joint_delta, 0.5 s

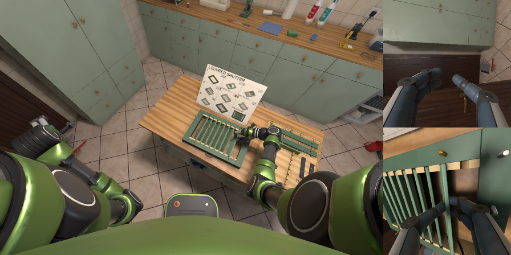R joints 29 10 70 64 -88 80, 526 -292 48, 17 37 -91, -42 -81 -41, 0, tips 0 -9 144, 12 8 146, -12 8 146. L joints 51 0 141 0 -105 -4, 391 589 423, 64 72 -26, -20 -17 -96, 20, tips 0 19 146, 12 -18 147, -12 -18 147. Torso joints 763. Base. Camera 99 1 931, 49 1 -87, 2 -100 0

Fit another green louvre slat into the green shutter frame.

R491504480501516490499t500525487i500476486m500474486 L500500500500500500499t500500500i500500500m500500500 B500500500
